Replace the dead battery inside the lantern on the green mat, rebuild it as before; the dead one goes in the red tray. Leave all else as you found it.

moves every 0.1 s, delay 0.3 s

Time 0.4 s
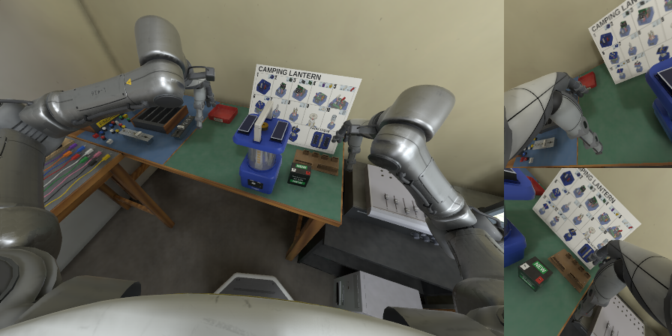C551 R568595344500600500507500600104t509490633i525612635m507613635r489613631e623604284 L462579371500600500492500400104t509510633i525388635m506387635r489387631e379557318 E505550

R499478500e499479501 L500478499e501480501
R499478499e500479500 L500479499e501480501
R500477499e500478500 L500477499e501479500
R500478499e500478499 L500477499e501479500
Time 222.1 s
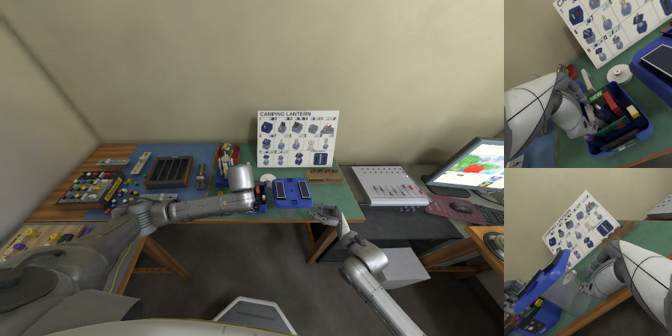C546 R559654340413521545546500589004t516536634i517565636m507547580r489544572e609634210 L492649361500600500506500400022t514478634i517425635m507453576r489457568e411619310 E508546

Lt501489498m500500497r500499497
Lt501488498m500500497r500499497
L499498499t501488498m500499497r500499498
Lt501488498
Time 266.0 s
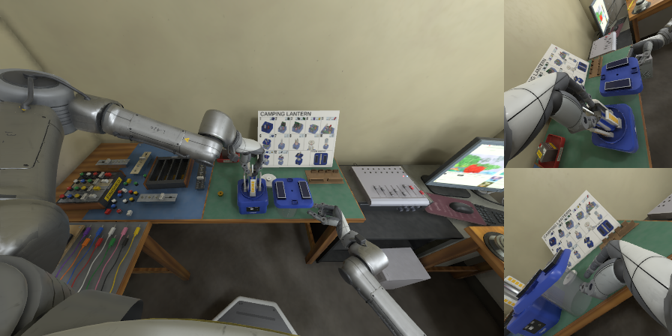C546 R560654340413521545546500589004t516536634i517565636m507547580r489544572e610634209 L499615359499600499421499439019t516467634i525432635m506432635r489457571e394539330 E508546

L500503499501446501500e552506521
L499504499501453502500
L499508498501470502500e534507510
L499511498501490502500
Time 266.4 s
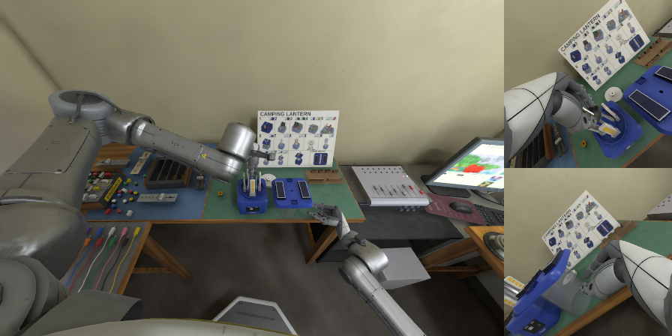C546 R559654340413521545546500589004t516536634i517565636m507547580r489544572e609634209 L499616359501600499493499400019t516467634i525432635m506432635r489457571e405551337 E508546

L498509498500513501500
L498509498498532501500m501499501e471506491
L497509498498547501500i501499501e456501485
L497509499498556501500e451495481
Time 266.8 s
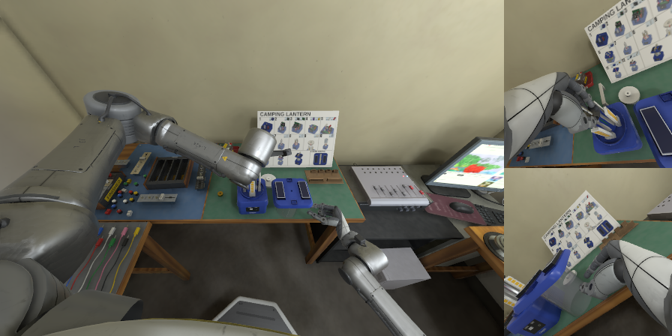C546 R559655340413521545546500589004t516536634i517565636m507547580r489544572e609634210 L499618360500600502525501403019t516468635i525433635m506433635r489457571e417553341 E508546

L497509498498560502500i501498501m500497501e455489480
L497509498499560501500t500498499i501497501e466480482
Re501500501 L497509498499555501500i501496502
L497509499498550501500t501497499i501495502m500497502
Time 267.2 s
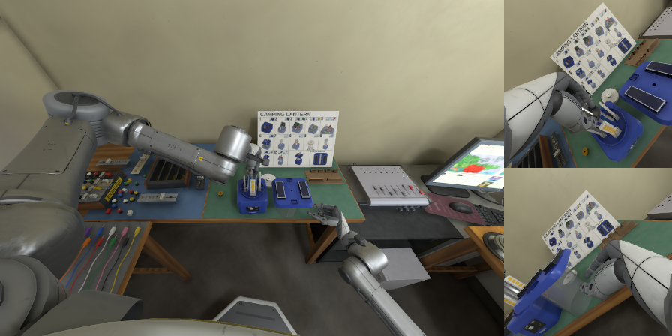C546 R560655340413521545546500589004t516536634i517565636m507547580r489544572e609634210 L499618360500600501459501409018t515469635i525434634m507434635r489457571e403551337 E508546

L498509499498544501500
L498509500499536501500t501496500
L497509501500529501500i501494503m501496502e524475506
L498509501500526502500t501495499i501493503e509510507
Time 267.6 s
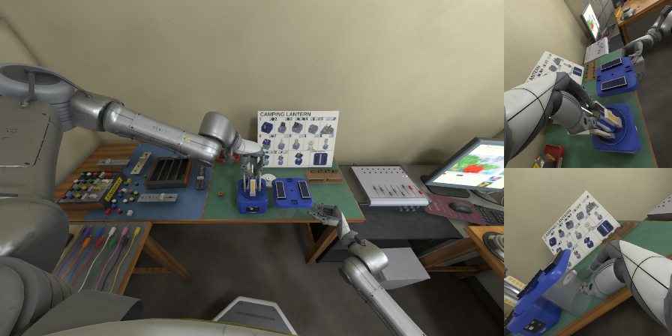C546 R560654340413521545546500589004t516536634i517565636m507547580r489544572e610634210 L499618360500600501407500463019t515469634i525434634m507433635r489457571e395537332 E508546

L498509500499527502500t501495499i501492503e500538509
L498510501499536502500t501494499e503551511
L498510501499549502500i501491502
L499510499499557501500t501495499m500497501
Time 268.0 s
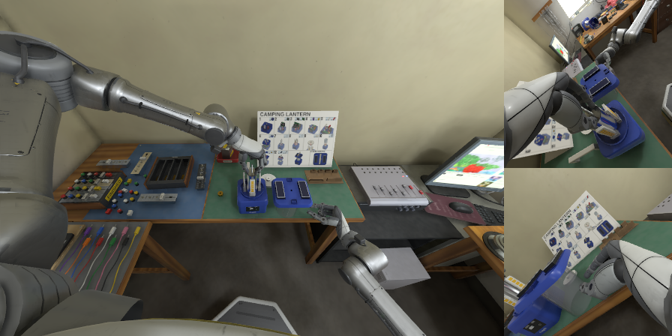C546 R559654340413521545546500589004t516536634i517565636m507547580r489544572e609634211 L499617361500600501400500505019t515469635i526435635m507432635r489457571e401527333 E508546

L501510499499560501500e549528520
Re500499500 L501510498500561501500m499499501e556519518
L501510498500561501500t500500499e559513515
L500510498501557501500t500501500e554506511
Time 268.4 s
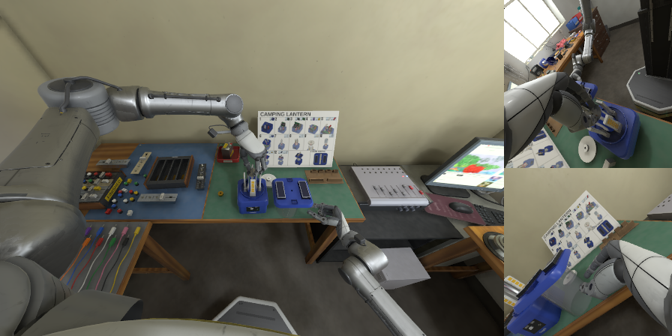C546 R560655340413521545546500589004t516536634i517565636m507547580r489544572e609634210 L498617361501600500426500567017t516464634i526432636m507430636r489457571e407545338 E508546

L500510498501551501500t500501500e546501507
L500505498501537501500t500502501m500498501
L500497499t500502501
L499494499500505500500
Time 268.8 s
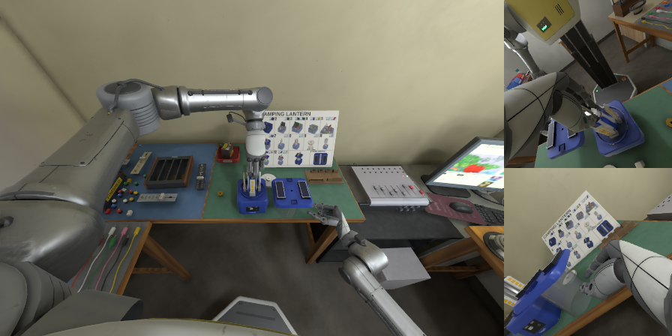C546 R559654340413521545546500589004t516536634i517565636m507547580r489544572e609634210 L498617360500600500500500600016t516464633i525432635m506432635r489457571e428548344 E508546

Lt500501500i501497500
L499497497i499504499m500501499
Li499505499m500502499
Li499505499
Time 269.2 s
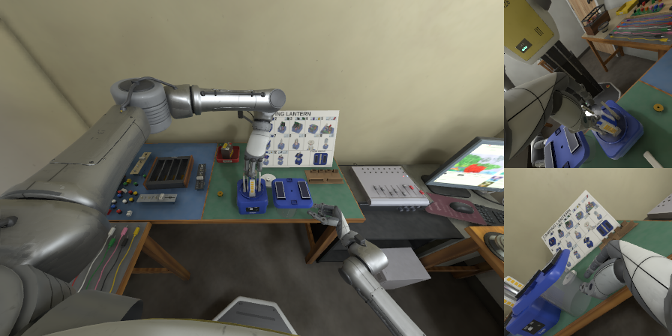C546 R559655339413521545546500589004t516536634i517565636m507547580r489544572e609634209 L498616360499600500523501597022t516466634i526426637m506430636r489457571e435547344 E508546

hold
L499499499500496500500
L498498498500481500500
L498498497501465500500e474497497
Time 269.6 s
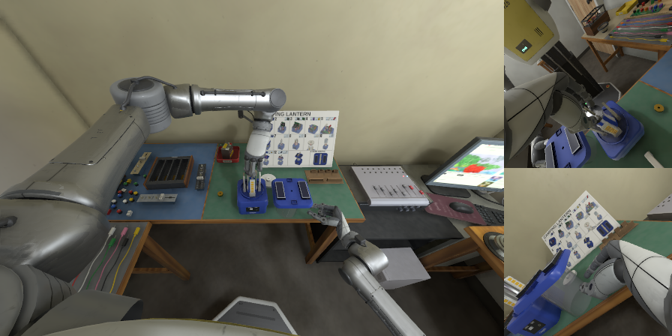C546 R559655339413521545546500589004t516536634i517565636m507547580r489544572e609634209 L499616360499600500524500597019t516467634i525431636m506432635r489457571e435547344 E508546

L498499497501452499500
L498499498500444499500e452492490
L498499499500440499500
L499498499500440499500e451484484
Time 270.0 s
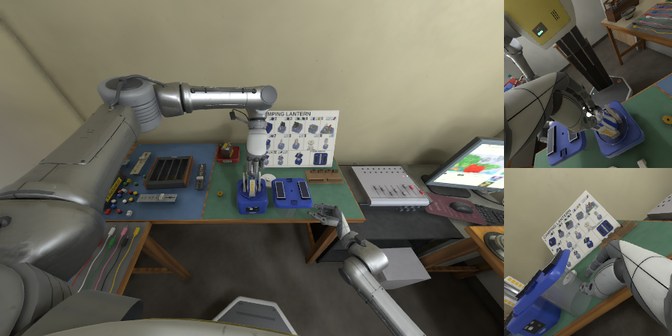C546 R559654339413521545546500589004t516536634i517565636m507547580r489544572e609634209 L499615359499600501490499599019t516467634i525432636m506432635r489457571e429546343 E508546

L499499499501441498500e457475482
L499499499501444498500
L499498498501455498500
L500498498501466498500e496466490
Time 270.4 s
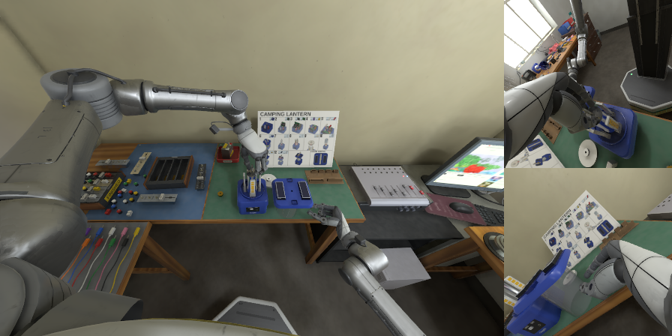C546 R559655339413521545546500589004t516536634i517565636m507547580r489544572e609634209 L499616359498600500419498558019t516467634i525432636m506432635r489457571e410541338 E508546

L500499499501472499500e507463493
L500499498500474499500e500483495
L501499496500472499500e480525497
L499501497500465499500e469559498
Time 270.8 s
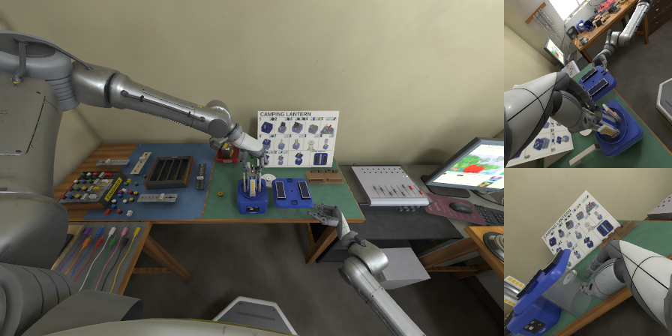C546 R559655340413521545546500589004t516536634i517565636m507547580r489544572e609634210 L499616360498600500400498501019t516467634i525432636m506432635r489457571e402526332 E508546

L497500500502458499500
L498499501502451499500
L501499500502444499500
L502500499501440500500e534526518
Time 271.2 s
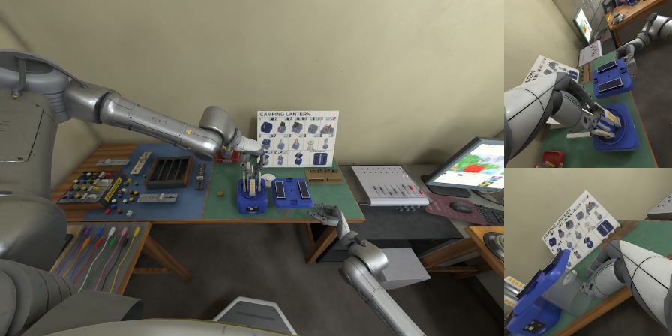C546 R559655340413521545546500589004t516536634i517565636m507547580r489544572e609634210 L499616359498600499410498457019t516467634i525432636m506432635r489457571e396532331 E508546

L502500499501440500500
L501501499501444501500e552507522
L500503499501451502500e551502518
L500508498501467502500
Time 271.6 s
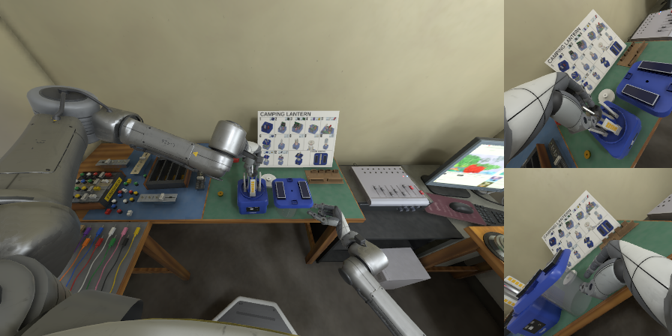C546 R559654340413521545546500589004t516536634i517565636m507547580r489544572e609634210 L499616359500600499469499405019t516467634i525432636m506432635r489457571e400548334 E508546

L499513498501486502500
L498512498500508502500
L497512498499528501500
L497512499499544501500
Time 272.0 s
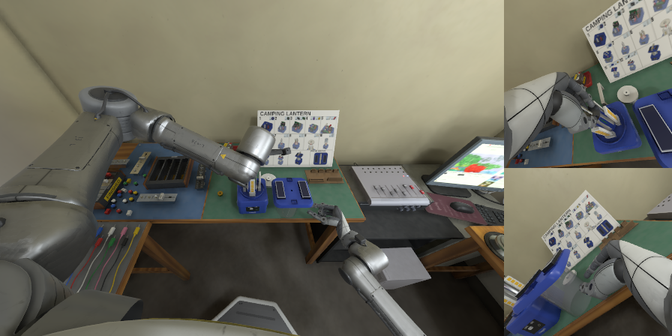C546 R559654340413521545546500589004t516536634i517565636m507547580r489544572e609634209 L499617359501600500527500404018t516467634i525433635m506432635r489457571e417550341 E508546

L497512499499555501500
L497512499499560501500
L497513499499561501500i501498501m501499501e464483482
L497513499499557501500
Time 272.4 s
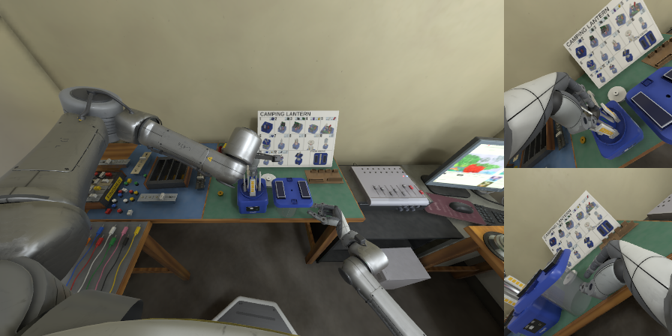C546 R559654340413521545546500589004t516536634i517565636m507547580r489544572e609634211 L499617360500600501484501401018t516467634i525433635m506432635r489457571e409550340 E508546

L497513499499552501500t500499501m501498501
L497513499499546500500
L498513500499536500500i501496501m500497501
L497512500499526501500t501497500i502495502e531462505
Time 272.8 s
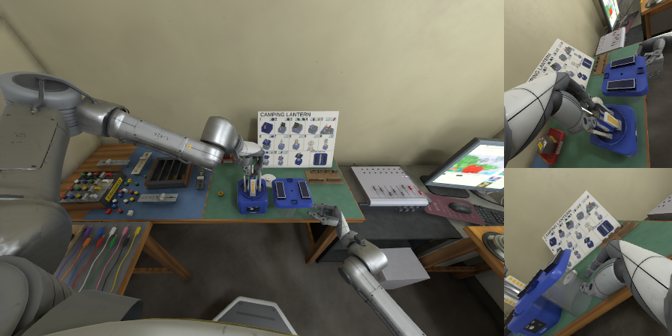C546 R560655340413521545546500589004t516536634i517565636m507547580r489544572e610634211 L499618360499600500416499446018t515468634i525434635m507433635r489457571e396541333 E508546

L496511501500522501500t501496499i502494502m500495502e521488506
L497512501500522501500t501496499m500495502e503520507
L497512499500523502500i502494503m500495502e494539508
L497512499500530502500t501495499m500495502e499545510
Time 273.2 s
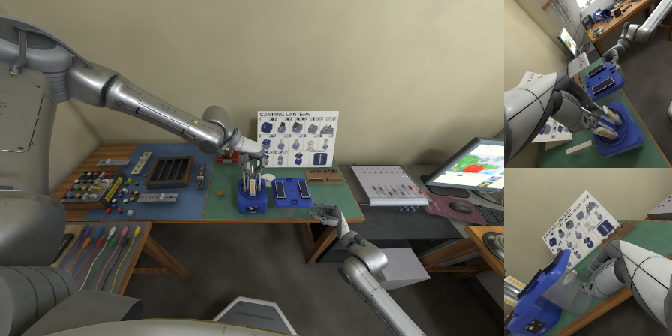C546 R559655340413521545546500589004t516536634i517565636m507547580r489544572e609634211 L499618360501600500400501490019t515469635i525434634m507434634r489457571e403522333 E508546

L497512498500542502500t501495499e513545514
L497513496499553502500e529543518
L497513495499559503500t501495498e543534519
L497513495500561502500i502497501e553525519
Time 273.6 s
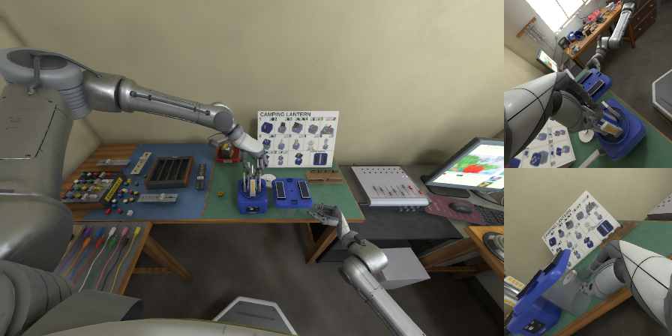C546 R560655340413521545546500589004t516536634i517565636m507547580r489544572e609634210 L499618361501600501404501528021t515468635i525431636m507430636r489457571e402532334 E508546

L497513496500562502500m501500500e558519516
L496513497501560502500t500498500m500501500e556512512
L495513499501554502500t500502501i503496501e548504506
L494509501502543502500t499503501m499502499e537499504
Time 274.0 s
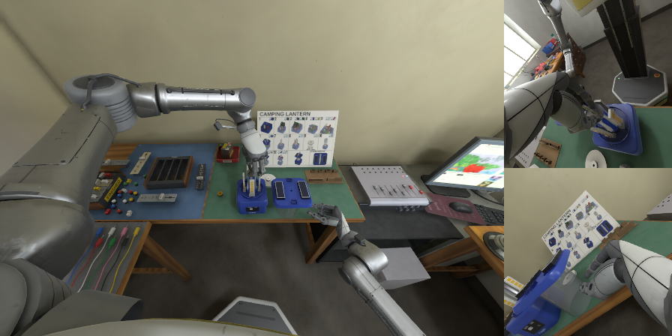C546 R559655340413521545546500589004t516536634i517565636m507547580r489544572e609634210 L499617360502600500445501584019t516466634i525431636m507430636r489457571e416544341 E508546

L494500502501524501500t499504501
L496494501m500502499
L497494500t499504501
L499496498t500501500i499501500m501503499
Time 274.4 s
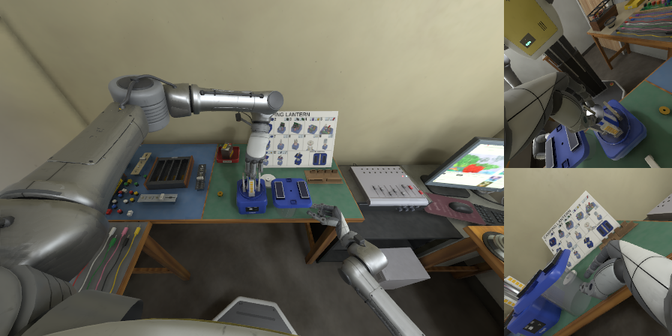C546 R559655340413521545546500589004t516536634i517565636m507547580r489544572e608634211 L499618360500600499520501598017t516464634i526432635m506430636r489457571e434545345 E508546

Li498503499m500501500
Lt500499500i498503499
Li499502499
hold
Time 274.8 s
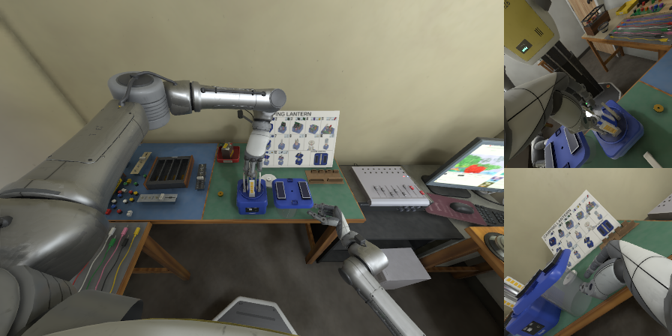C546 R559655339413521545546500589004t516536634i517565636m507547580r489544572e609634209 L499616359500600500523500597021t516468634i527429636m507432635r489457571e436544344 E508546

hold
hold
hold
hold
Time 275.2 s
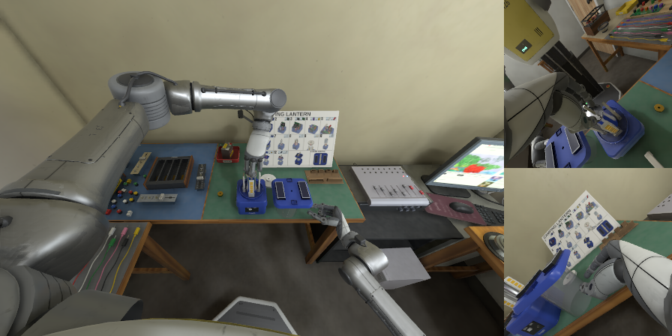C546 R559655339413521545546500589004t516536634i517565636m507547580r489544572e609634209 L499616360500600500523500597019t516467635i526432635m507432635r489457571e436544344 E508546

hold
hold
hold
hold
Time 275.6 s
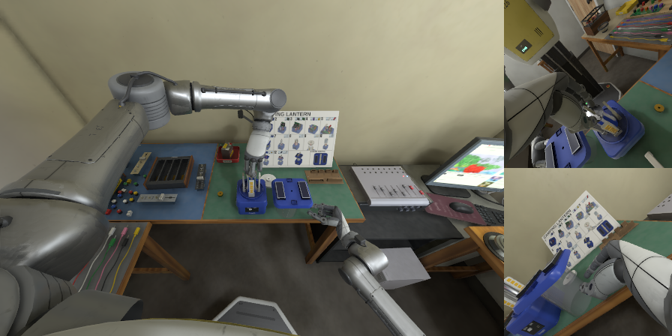C546 R559655339413521545546500589004t516536634i517565636m507547580r489544572e609634209 L499616359500600500523500597019t516467635i526432635m507432635r489457571e436544344 E508546

hold
hold
hold
Lm500499500
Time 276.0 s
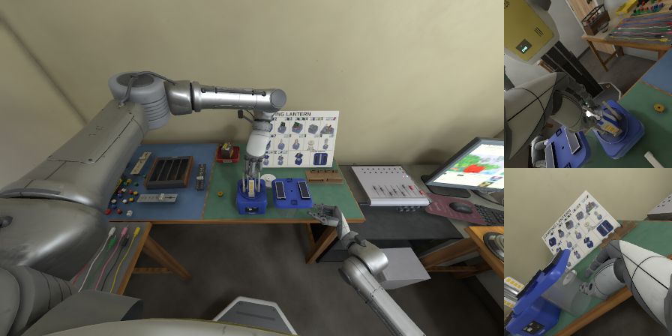C546 R559655339413521545546500589004t516536634i517565636m507547580r489544572e609634209 L499616359500600500523500597019t516467635i526432635m507432635r489457571e436544344 E508546

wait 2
L499493499
L499485499
L499473499
L499462499e500480498
L502461504500497500500t499504500i500496500m500496500e504477497
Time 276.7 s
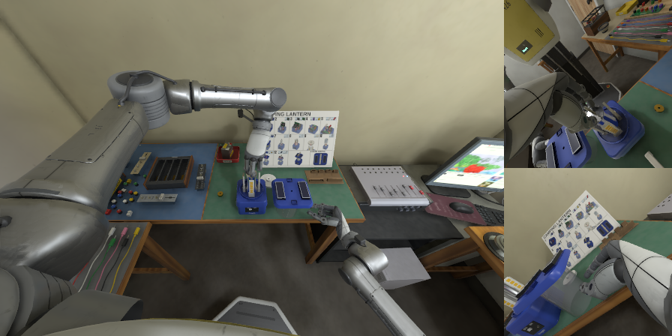C546 R559655339413521545546500589004t516536634i517565636m507547580r489544572e609634209 L499614359500600500523500597019t516467635i526432635m507431635r489457571e436543344 E508546

L506466510500491500500t499507500i500492500m500493500
L512486519500484500500t498510499i500490500m500490500
L518510526500478500500t498511499i500489500m500490500
L522529529500475500500t498511500i500489500m500489500
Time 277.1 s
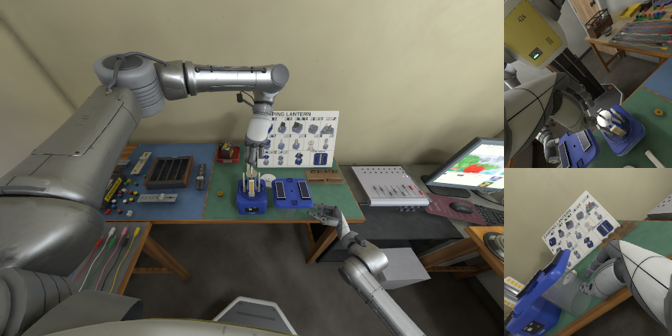C546 R559655339413521545546500589004t516536634i517565636m507547580r489544572e609634209 L500600361500600500520500598024t515469635i526430635m507429635r489457571e435535343 E508546

L523538529500473500500t498511500i500489500m500489500e527528502
L522541527500473499500t498511500i500490500m500489500e528528502
L521543524501474499500t498511500i500490500m500490500
L519545522501473499500t498511500i500489500m500490500
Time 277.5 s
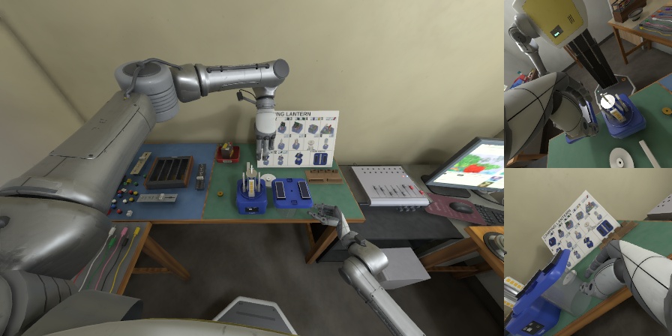C546 R559655339413521545546500589004t516536634i517565636m507547580r489544572e609634209 L508605372499600499489501599051t513482634i526415635m507416635r489457571e443539344 E508546

L516548520501472499500t498511500i500489500m500489500
L512549517501472499500t498510500i500489500m500489500e510531497
L508550514501472500500t499508500i500492500m500492500e503528496
L503547510502473500500e492524498
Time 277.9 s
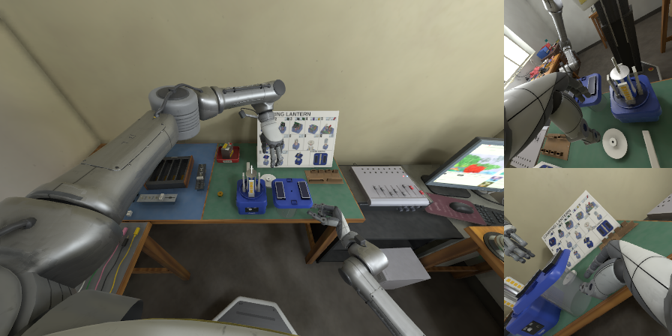C546 R559655339413521545546500589004t516536634i517565636m507547580r489544572e609634209 L516623382500600498451502587078t511496634i526401635m507402635r489457571e453551344 E508546

L500544506501475499500e487523498
L497538503501478499500
L496533501501482499500
L495525500501486499500
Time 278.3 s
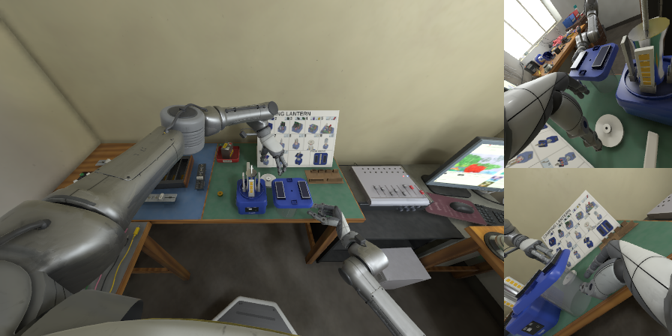C546 R559654339413521545546500589004t516536634i517565636m507547580r489544572e609634209 L520643388500600498422501562098t509506634i526392635m507392636r489457571e454562342 E508546

L496518499501490499500
L497509499
L498503498501498500500
hold
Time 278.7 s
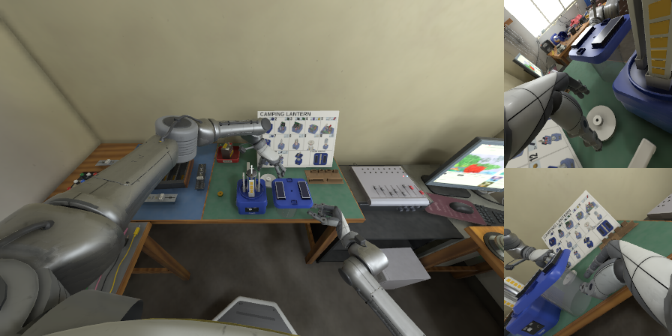C546 R559655339413521545546500589004t516536634i517565636m507547580r489544572e609634209 L519655389501600498409502541098t509506634i526392635m507392636r489457571e448569342 E508546

hold
hold
hold
hold
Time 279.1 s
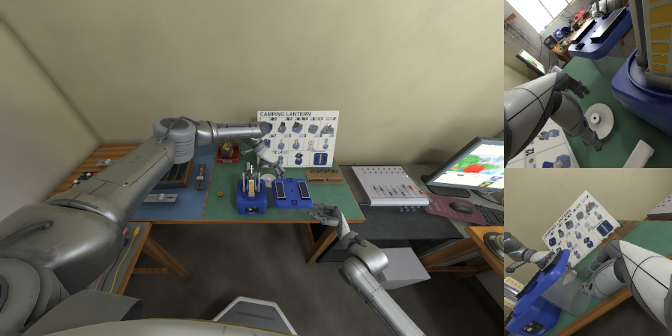C546 R559655339413521545546500589004t516536634i517565636m507547580r489544572e609634209 L519657389501600499408501538098t509506634i526392635m507392636r489457571e446570342 E508546

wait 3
L499499498e499511498
Le495521496
L499499498e494527494
Le497528493
Le500528492
Le502529490
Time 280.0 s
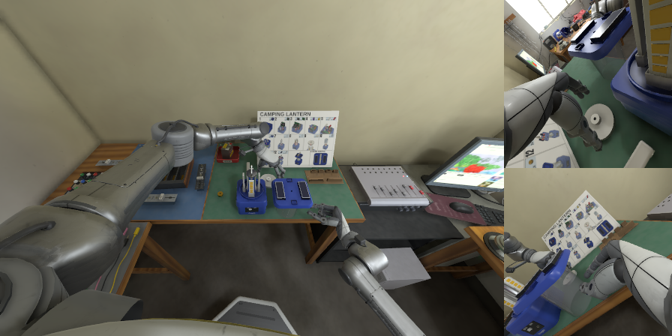C546 R559655339413521545546500589004t516536634i517565636m507547580r489544572e609634209 L519657389501600499408501539098t509506634i526392635m507392636r489457571e444573341 E508546

Le505527490
hold
Le506507498
hold
